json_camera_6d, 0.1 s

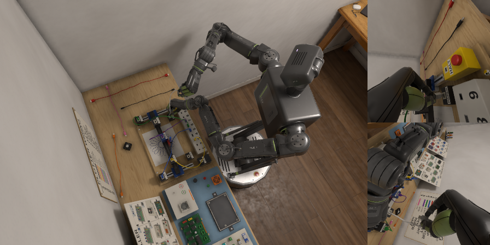R -18 -147 1256, -78 35 52, 16 91 -37, 1, tips 17 35 125, 16 58 125, 7 44 65, -10 42 58, -22 41 52. L -77 -52 1476, -50 66 55, 74 67 -13, 0, tips 15 -39 126, 16 -53 126, 6 -44 68, -10 -42 60, -21 -40 54. Base. Camera 1424, 3 -38 -92
{"right": {"position": [-0.018, -0.147, 1.256], "rotation": [0.609, 0.208, 0.766, 0.158, 0.914, -0.374], "gripper": 0.001, "thumb": [0.017, 0.035, 0.125], "index": [0.016, 0.058, 0.125], "middle": [0.007, 0.044, 0.065], "ring": [-0.010, 0.042, 0.058], "little": [-0.022, 0.041, 0.052]}, "left": {"position": [-0.077, -0.052, 1.476], "rotation": [0.452, -0.343, 0.824, 0.736, 0.665, -0.127], "gripper": 0.000, "thumb": [0.015, -0.039, 0.126], "index": [0.016, -0.053, 0.126], "middle": [0.006, -0.044, 0.068], "ring": [-0.010, -0.042, 0.060], "little": [-0.021, -0.040, 0.054]}, "base": [0.000, 0.000, 0.000]}

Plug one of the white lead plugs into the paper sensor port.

{"right": {"position": [-0.018, -0.148, 1.257], "rotation": [0.591, 0.132, 0.796, 0.287, 0.888, -0.360], "gripper": 0.000, "thumb": [0.017, 0.042, 0.123], "index": [0.017, 0.051, 0.123], "middle": [0.007, 0.044, 0.065], "ring": [-0.010, 0.042, 0.058], "little": [-0.021, 0.041, 0.052]}, "left": {"position": [-0.077, -0.053, 1.476], "rotation": [0.491, -0.312, 0.813, 0.687, 0.713, -0.141], "gripper": 0.000, "thumb": [0.015, -0.047, 0.123], "index": [0.017, -0.045, 0.124], "middle": [0.006, -0.044, 0.067], "ring": [-0.010, -0.042, 0.060], "little": [-0.021, -0.041, 0.054]}, "base": [0.000, 0.000, 0.000]}
